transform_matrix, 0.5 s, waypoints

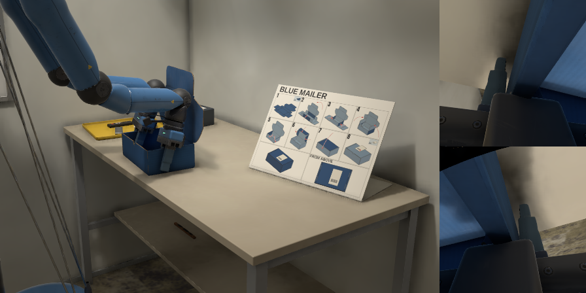R 448 -115 23, -33 -10 -94, 0 -99 10, 18. L 445 136 24, -34 10 -93, -1 -99 -11, 19. Base. Camera -156 -1582 574, 46 84 -29, 87 -49 0
right matrix: 0.942 0.000 -0.334 0.448 -0.035 -0.995 -0.098 -0.115 -0.333 0.104 -0.937 0.023; gripper: 0.018
left matrix: 0.939 -0.007 -0.344 0.445 0.031 -0.994 0.105 0.136 -0.342 -0.109 -0.933 0.024; gripper: 0.019
base: 0.000 0.000 0.000

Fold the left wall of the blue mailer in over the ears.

right matrix: 0.942 -0.001 -0.336 0.444 -0.020 -0.998 -0.054 -0.112 -0.335 0.058 -0.940 0.043; gripper: 0.034
left matrix: 0.939 0.002 -0.345 0.445 0.023 -0.998 0.057 0.136 -0.344 -0.062 -0.937 0.044; gripper: 0.036
